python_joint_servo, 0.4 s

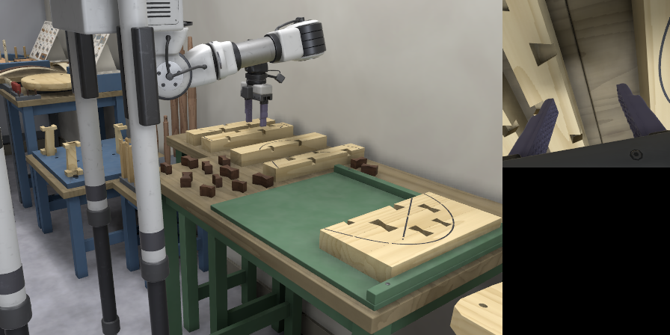R joints 16 100 -99 96 -81 81 79, 696 273 89, -1 -1 -100, -1 -100 1, 67. Torso joints 636. Base. Camera -272 -1023 485, 56 76 -33, 81 -59 0
arm.servo_j([0.280, 1.741, -1.735, 1.675, -1.409, 1.406, 1.371])
arm.gripper.move(0.067)
torso.move(0.636)
base.move(0.000, 0.000, 0.000)

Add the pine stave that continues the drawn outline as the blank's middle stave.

arm.servo_j([0.131, 1.702, -1.756, 1.510, -1.423, 1.396, 1.359])
